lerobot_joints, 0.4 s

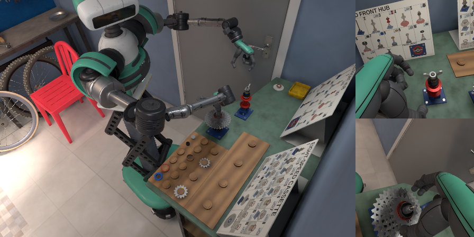R joints 91 30 -106 84 129 -56 -71, 443 -7 162, -2 1 -100, -31 95 2, 68, tips 15 6 124, 24 89 126, 6 88 126, -10 41 66, -21 39 59. L joints 45 59 -39 101 79 -60 25, 526 213 251, -8 -42 -90, -98 19 -1, 40, tips 15 -9 117, 15 -85 118, 6 -43 75, -9 -40 66, -21 -39 60. Torso joints 382. Base. Camera 567 -792 995, -26 62 -74, 95 28 -10
{"right_j1.pos": 90.8, "right_j2.pos": 29.8, "right_j3.pos": -106.3, "right_j4.pos": 83.8, "right_j5.pos": 129.2, "right_j6.pos": -56.0, "right_j7.pos": -70.8, "right_grip.pos": 71, "right_thumb_x.pos": 14.8, "right_thumb_y.pos": 5.7, "right_thumb_z.pos": 124.3, "right_index_x.pos": 24.2, "right_index_y.pos": 88.7, "right_index_z.pos": 125.6, "right_middle_x.pos": 6.2, "right_middle_y.pos": 88.5, "right_middle_z.pos": 125.7, "right_ring_x.pos": -10.0, "right_ring_y.pos": 40.6, "right_ring_z.pos": 65.6, "right_little_x.pos": -21.3, "right_little_y.pos": 39.4, "right_little_z.pos": 59.1, "left_j1.pos": 45.4, "left_j2.pos": 59.3, "left_j3.pos": -38.6, "left_j4.pos": 101.2, "left_j5.pos": 79.4, "left_j6.pos": -60.0, "left_j7.pos": 25.4, "left_grip.pos": 42, "left_thumb_x.pos": 15.3, "left_thumb_y.pos": -8.5, "left_thumb_z.pos": 117.0, "left_index_x.pos": 14.7, "left_index_y.pos": -84.6, "left_index_z.pos": 118.5, "left_middle_x.pos": 6.4, "left_middle_y.pos": -43.4, "left_middle_z.pos": 74.7, "left_ring_x.pos": -9.5, "left_ring_y.pos": -40.4, "left_ring_z.pos": 65.6, "left_little_x.pos": -20.9, "left_little_y.pos": -38.9, "left_little_z.pos": 59.7, "t1.pos": 381.5, "forward.pos": 0.0, "left.pos": 0.0, "turn_left.pos": 0.0}

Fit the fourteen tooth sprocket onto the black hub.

{"right_j1.pos": 96.1, "right_j2.pos": 45.3, "right_j3.pos": -108.4, "right_j4.pos": 96.5, "right_j5.pos": 128.1, "right_j6.pos": -55.7, "right_j7.pos": -67.0, "right_grip.pos": 75, "right_thumb_x.pos": 14.9, "right_thumb_y.pos": 3.5, "right_thumb_z.pos": 124.2, "right_index_x.pos": 24.1, "right_index_y.pos": 90.4, "right_index_z.pos": 125.4, "right_middle_x.pos": 6.2, "right_middle_y.pos": 90.4, "right_middle_z.pos": 125.6, "right_ring_x.pos": -10.1, "right_ring_y.pos": 40.6, "right_ring_z.pos": 65.6, "right_little_x.pos": -21.4, "right_little_y.pos": 38.6, "right_little_z.pos": 59.8, "left_j1.pos": 45.4, "left_j2.pos": 59.3, "left_j3.pos": -38.7, "left_j4.pos": 101.1, "left_j5.pos": 79.3, "left_j6.pos": -59.9, "left_j7.pos": 25.3, "left_grip.pos": 42, "left_thumb_x.pos": 15.8, "left_thumb_y.pos": -9.0, "left_thumb_z.pos": 117.0, "left_index_x.pos": 15.1, "left_index_y.pos": -84.1, "left_index_z.pos": 118.0, "left_middle_x.pos": 6.4, "left_middle_y.pos": -43.4, "left_middle_z.pos": 74.6, "left_ring_x.pos": -9.5, "left_ring_y.pos": -40.4, "left_ring_z.pos": 64.6, "left_little_x.pos": -20.7, "left_little_y.pos": -38.8, "left_little_z.pos": 59.7, "t1.pos": 382.3, "forward.pos": 0.0, "left.pos": 0.0, "turn_left.pos": 0.0}
